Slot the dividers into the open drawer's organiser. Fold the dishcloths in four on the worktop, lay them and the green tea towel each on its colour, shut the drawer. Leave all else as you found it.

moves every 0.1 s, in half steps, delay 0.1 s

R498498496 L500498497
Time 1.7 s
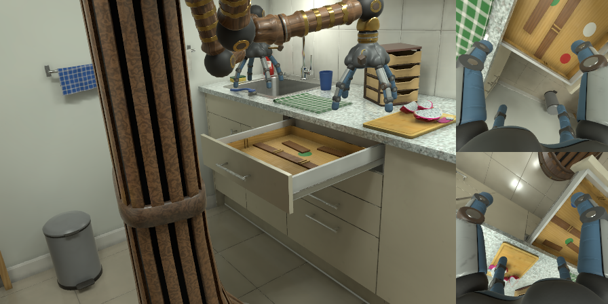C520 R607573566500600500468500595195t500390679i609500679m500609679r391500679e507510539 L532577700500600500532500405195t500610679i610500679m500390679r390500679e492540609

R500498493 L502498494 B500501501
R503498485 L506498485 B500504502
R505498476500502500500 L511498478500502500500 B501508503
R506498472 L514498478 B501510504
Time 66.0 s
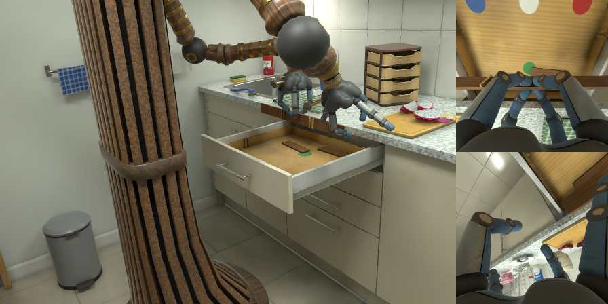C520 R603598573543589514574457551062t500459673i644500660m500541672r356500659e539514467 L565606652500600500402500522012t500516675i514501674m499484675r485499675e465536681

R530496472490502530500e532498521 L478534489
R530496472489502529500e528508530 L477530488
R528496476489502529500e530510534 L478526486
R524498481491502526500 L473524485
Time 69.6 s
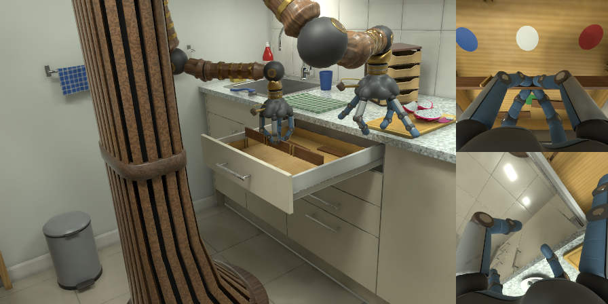C520 R615597562500600500585500553062t500459673i644500660m500541672r356500659e552516480 L544628639501600499403501524012t500516675i514501674m499484675r485499675e444544670

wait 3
L497500500
hold
L496502499
L496504499
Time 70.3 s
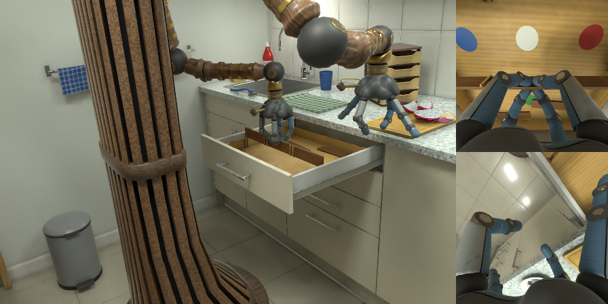C520 R615597562500600500585500553062t500459673i644500660m500541672r356500659e552516480 L544628639501600499403501524012t500516675i514501674m499484675r485499675e444544670

L496504499
L497504500
L497504500
L497504500
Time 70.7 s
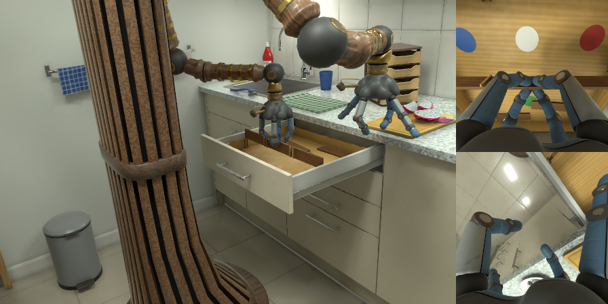C520 R615597562500600500585500553062t500459673i644500660m500541672r356500659e552516480 L544630639501600499403501524012t500516675i514501674m499484675r485499675e444544670

L497504500
L497504500
L497504500
L497504500
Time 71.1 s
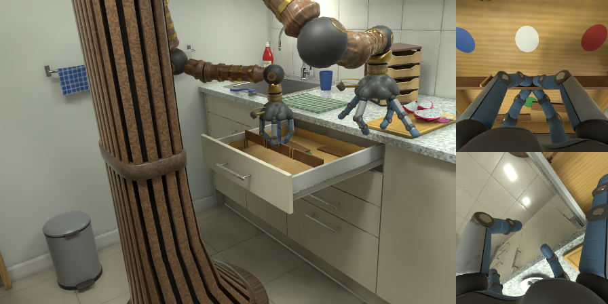C520 R615597563500600500585500553062t500459673i644500660m500541672r356500659e552516480 L544631639501600499403501524012t500516675i514501674m499484675r485499675e444544670

L497504500
L496504502
hold
L497500500
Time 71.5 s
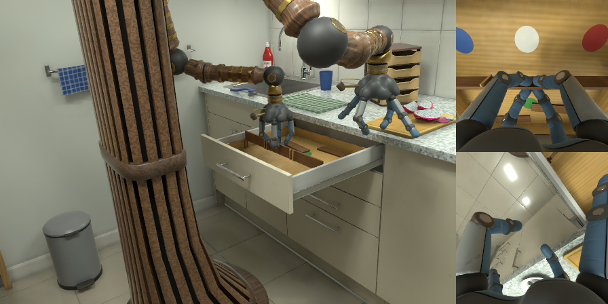C520 R615597562500600500585500553062t500459673i644500660m500541672r356500659e552516480 L544633639501600499403501524012t500516675i514501674m499484675r485499675e444544669

hold
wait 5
L497500500
L497502500
L497504500
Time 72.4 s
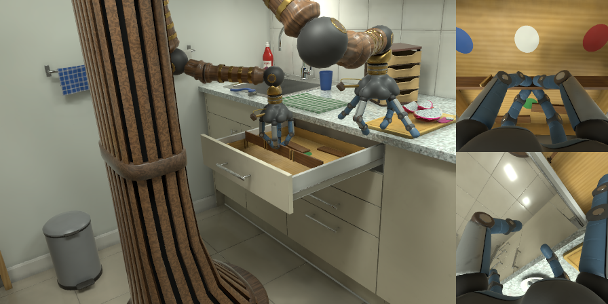C520 R615597563500600500585500553062t500459673i644500660m500541672r356500659e552516480 L544633639501600499403501524012t500516675i514501674m499484675r485499675e444544669

L497504500
L496504502
L496506502
L497506500
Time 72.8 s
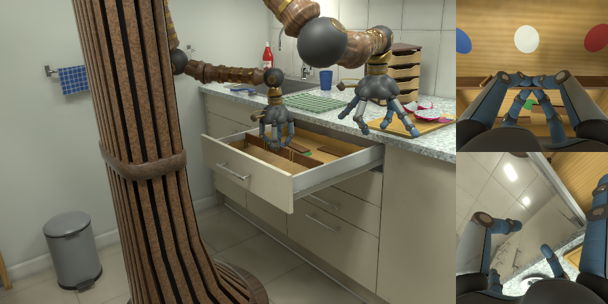C520 R615597563500600500585500553062t500459673i644500660m500541672r356500659e552516480 L544634639501600499403501524012t500516675i514501674m499484675r485499675e444544669

L496506499
L497504500
L497504500m508504498
L497504500
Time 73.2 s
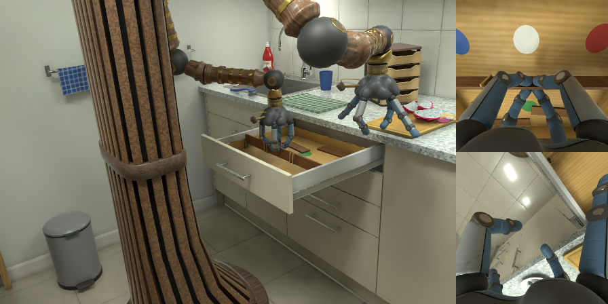C520 R615597562500600500585500553062t500459673i644500660m500541672r356500659e552516480 L544636639501600499403501524012t500516675i514501674m499484675r485499675e445544669

L497506500
L497506500
L497506500
L497506500
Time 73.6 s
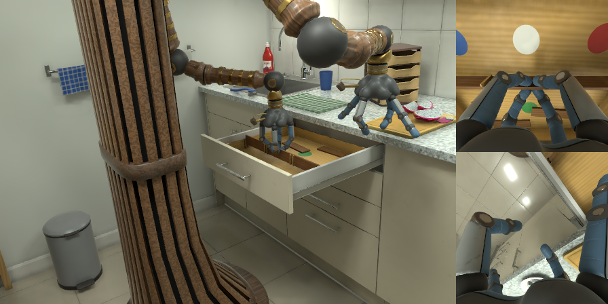C520 R615597563500600500585500553062t500459673i644500660m500541672r356500659e552516480 L544638639501600499403501524012t500516675i514501674m499484675r485499675e445544668

L497504500
L497504500
L497506500
L497506500
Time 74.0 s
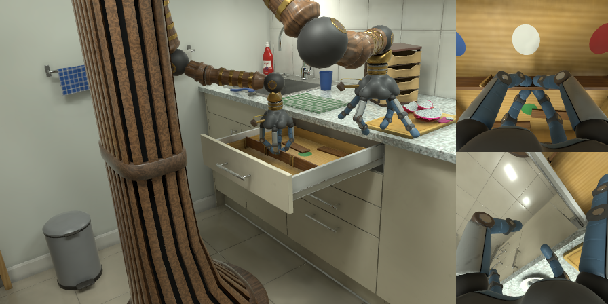C520 R615597563500600500585500553062t500459673i644500660m500541672r356500659e552516480 L544640639501600499403501524012t500516675i514501674m499484675r485499675e445545668

L497506500
L496504499
L496504499
L497506500
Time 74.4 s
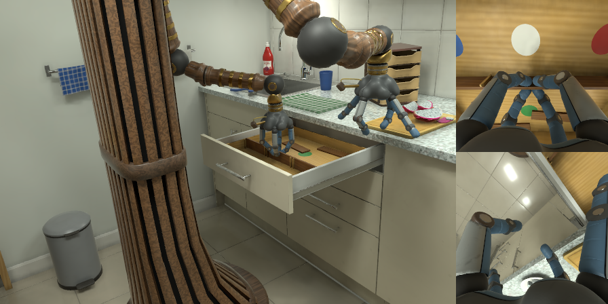C520 R615597563500600500585500553062t500459673i644500660m500541672r356500659e552516480 L544641639501600499403501524012t500516675i514501674m499484675r485499675e445545667

L497506500
L497504500
L497504500i491491494m508506496r507510495
L497506500t500494496i489491493m508508495r509510494
L497498500t500492496i487491492m508510494r511509493
hold
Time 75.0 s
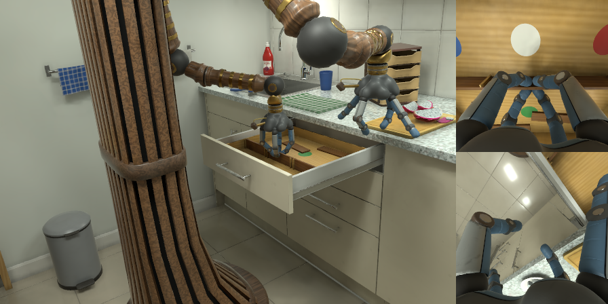C520 R615597562500600500585500553062t500459673i644500660m500541672r356500659e552516480 L544642639501600499403502524011t500516675i514501673m499485674r485499674e446545667

Lr511510493
hold
hold
hold
Lt500496498i493496496m504505498r506504497
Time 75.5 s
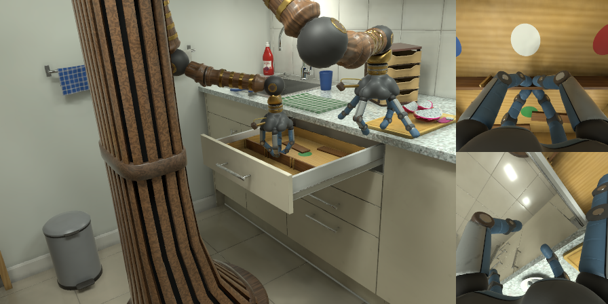C520 R615597563500600500585500553062t500459673i644500660m500541672r356500659e552516480 L544642639501600499403501524011t500515675i514501674m499485674r485499674e446545667

Lt500500499i499500500m500501500r501500500
Lt500501500i501500500m500499500r499500500
Lt500502500i502499500m501498500r498501500
L496500502t500502500i503499500m501498500
Lt500503500i503499500m501497500r497501500
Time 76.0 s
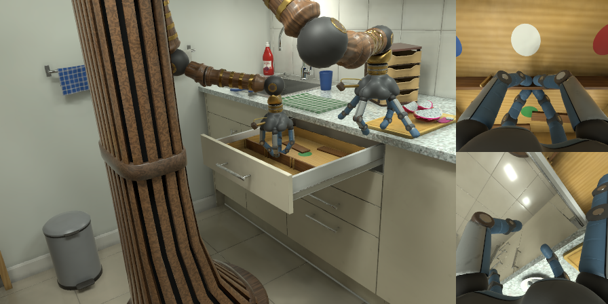C520 R615597562500600500585500553062t500459673i644500660m500541672r356500659e552516480 L544642639501600499403501524015t500518675i516502674m498483675r483498675e446545667

Lt500509502i510499503m502490502r490501502
Lt500511503i512499504m501489503r488501503
Lm501491503
Li506499502r495501502
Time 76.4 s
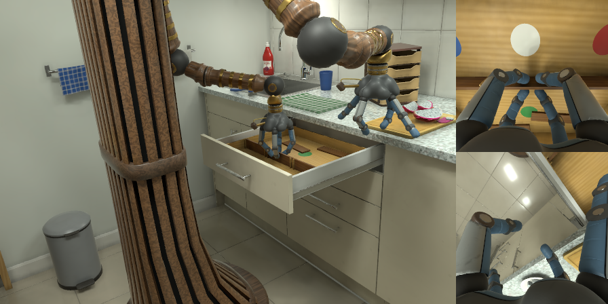C520 R615597563500600500585500553062t500459673i644500660m500541672r356500659e552516480 L544642639501600499403501524032t500526677i524501676m499475677r475499677e445545667

Rt500495506m500505507 L497496500m500497501
Rt500489506m500511507 L497492500i502500501r498500501
Rt500485505m500515505 L497486500t500501501m500499501
Rt500484501m500516501 L496480499
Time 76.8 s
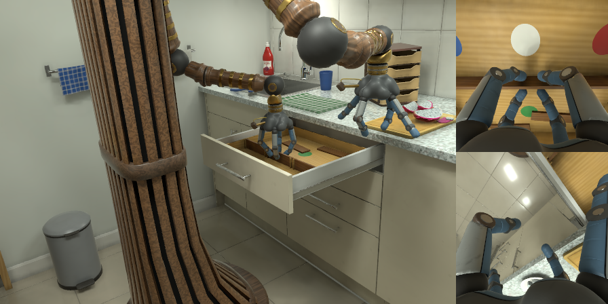C520 R615597562500600500585500553074t500453678i644500660m500547678r356500659e552516480 L544641639501600499403501524040t500530678i530500678m500470678r470500678e445545667

Rt500483500m500517500 L497470500
Rt500483500m500518500 L496462502
R494498501t500483500m500518500 L496456502t500505500i506500500m500495500r495500500
R492498504t500485500m500517500 L497454500t500511499i511500500m500489499r489500500
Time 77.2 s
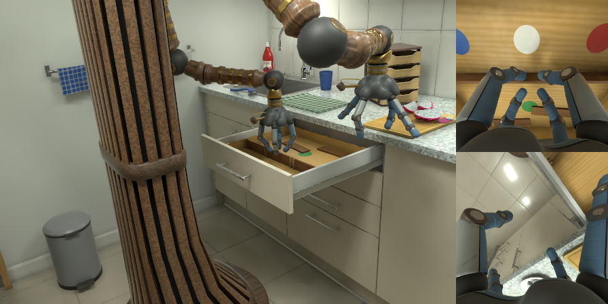C520 R615597562500600500585500553122t500429679i644500660m500570679r356500659e552516480 L544634639501600499403502524042t500531679i530500679m500469679r469500679e444544670

R487498508t500490500 L498454503t500515500i516500500m500484500r484500500
R479498512 L494458508t500514500i515500500m500485500r485500500
R471498516 L490462517t500508500
R463498520500502500500 L486464529
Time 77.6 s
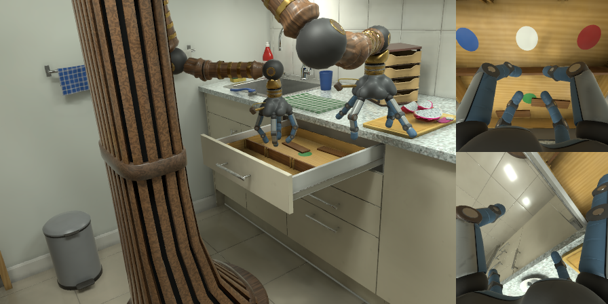C520 R612597564500600500585500553147t500417679i644500660m501583679r356500659e551517480 L543625640501600499403502524072t500546679i545500679m500455679r455500679e443544672

R455498527 L482466541
R451500533 L481468550
R446500540 L477470558
R442502542500502500500e493516520 L474472563
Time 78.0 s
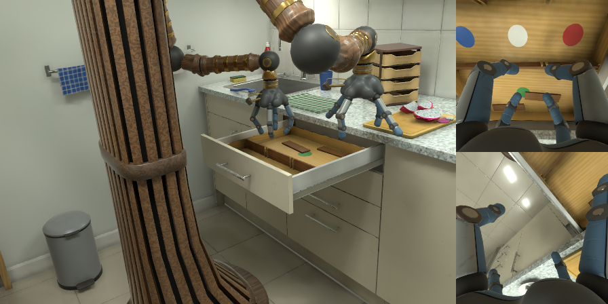C520 R604597570500600500586500552148t500416679i644500660m500584679r356500659e548520482 L540618648502600499403502524080t500549679i550500679m500450679r450500679e439541679

R442502545 L472472566500498503500
R444504546 L472474569
R446504547500502500500 L471476573
R447504548e495520534 L471476573
